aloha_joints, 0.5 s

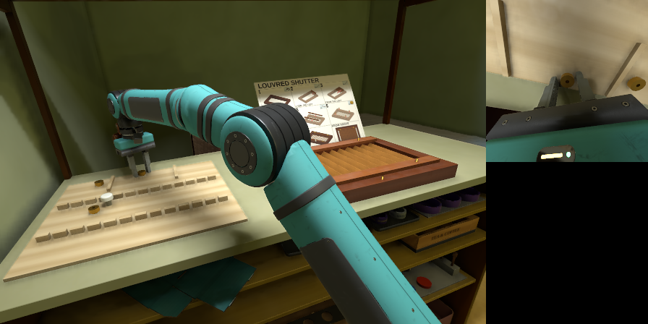R joints -43 38 53 0 88 0, 760 649 23, 0 0 -100, -68 73 0, 35. Base. Camera -43 322 346, 93 -2 -37, -4 -100 -7
[-0.749, 0.662, 0.933, -0.005, 1.543, -0.001, 0.32, 0.000, 0.000, 0.000]

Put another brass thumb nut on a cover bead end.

[-0.747, 0.662, 0.932, 0.004, 1.544, -0.003, 0.00, 0.000, 0.000, 0.000]
